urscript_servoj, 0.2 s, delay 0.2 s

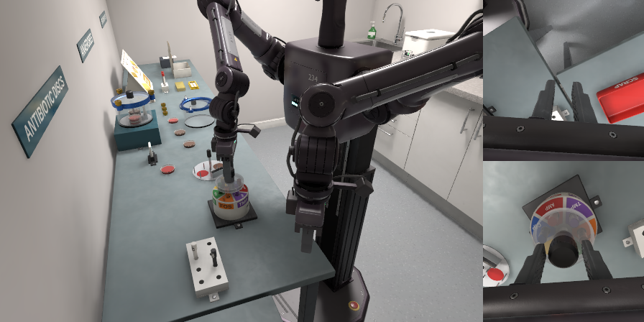R joints 137 9 -132 118 -42 28 -131, 390 -38 162, 0 -1 -100, 58 81 -1, 46. L joints -16 129 14 117 -66 29 89, 414 360 223, 0 0 -100, 70 71 0, 21. Torso joints 789. Base. Camera 732 690 695, -40 -75 -53, -87 49 -4
servoj([2.3930, 0.1528, -2.2991, 2.0602, -0.7258, 0.4831, -2.2818]) # right
rq_move(148) # right
servoj([-0.2806, 2.2466, 0.2408, 2.0357, -1.1494, 0.5135, 1.5498]) # left
rq_move(206) # left
set_torso([0.789])
set_base([0.000, 0.000, 0.0000])

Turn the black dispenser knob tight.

servoj([2.3914, 0.1588, -2.3006, 2.0609, -0.7224, 0.4824, -2.2846]) # right
rq_move(254) # right
set_base([0.000, 0.000, 0.0004])
